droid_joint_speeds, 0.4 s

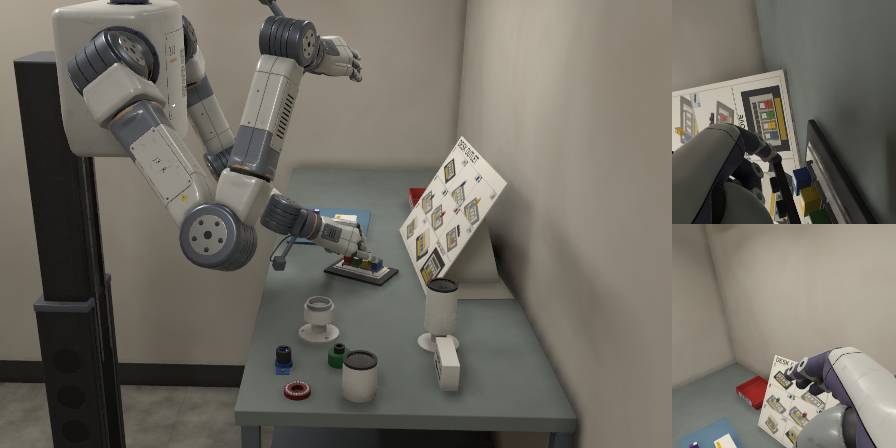R joints 38 29 -6 132 -96 82 -135, 406 -67 493, -20 75 -63, 84 46 28, 96, tips 15 -12 123, 21 106 124, 4 106 125, -13 107 122, -28 104 102. L joints 17 22 -65 100 -39 -79 21, 493 132 56, 43 70 -57, -86 51 -2, 61, tips 16 5 124, 15 -97 125, 6 -44 65, -10 -41 58, -21 -41 53. Torso joints 917. Base. Camera 447 -1429 700, 0 94 -34, 100 1 2

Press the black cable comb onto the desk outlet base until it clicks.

[-0.01, 0.00, 0.01, 0.00, 0.00, 0.00, -0.01, 0.00, 0.000, 0.000, 0.000, 0.000, 0.000, 0.000, 0.000, 0.000, 0.000, 0.000, 0.000, 0.000, 0.000, 0.000, 0.000, 0.03, 0.01, -0.05, -0.02, 0.01, -0.02, 0.03, 0.52, 0.002, 0.003, -0.001, 0.000, 0.000, 0.000, 0.000, 0.000, 0.000, 0.001, -0.004, -0.002, 0.000, 0.000, 0.000, 0.001, 0.000, 0.000, 0.000]
